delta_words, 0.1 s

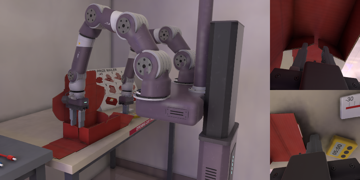R -51 419 1383, -5 99 -10, 50 11 86, 0. L -256 353 1037, -2 100 1, 86 3 -50, 37. Base. Camera 435, 0 18 98, 100 -2 0

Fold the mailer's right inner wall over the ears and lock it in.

R left 8 up 10 near 12 tipnear 3 tipleft 2 L right 2 down 12 near 2 tipnear 1 tipright 1 open 1 B500500500
